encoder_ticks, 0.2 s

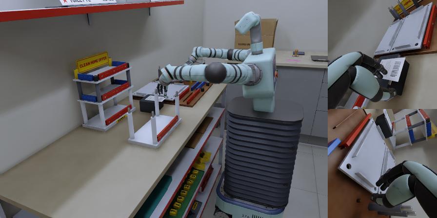R joints 66 65 -44 102 100 -63 -12, 580 -178 982, 38 -4 -92, 32 94 9, 16, tips 13 25 104, 18 53 105, 4 54 105. L joints 90 101 -84 110 130 -39 -10, 512 321 1012, 11 -14 -98, -78 60 -17, 32, tips 13 -17 105, 18 -61 106, 3 -61 105. Torso joints 213. Base. Camera -91 1512 1507, 41 -82 -40, -90 -43 -5
2796,2785,1546,3213,3180,1331,1911,16,13,25,104,18,53,105,4,54,105,3067,3194,1088,3297,3526,1604,1935,32,13,-17,105,18,-61,106,3,-61,105,213,0,0,2048

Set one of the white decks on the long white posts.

2801,2778,1544,3201,3192,1324,1898,16,13,25,104,18,54,105,4,54,105,3066,3170,1094,3287,3528,1598,1911,23,13,-22,105,18,-56,106,3,-57,105,213,0,0,2048
